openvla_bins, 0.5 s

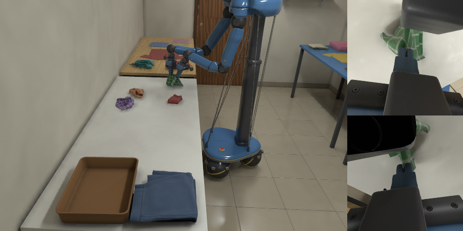R -23 -363 2568, -1 91 41, -67 31 -68, 3. L 37 -342 2519, -33 69 64, 66 -31 68, 2. Base. Camera 950, 2 -89 -45

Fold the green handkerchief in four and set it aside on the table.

128 107 118 121 152 149 6 120 109 112 120 153 151 8 128 128 128
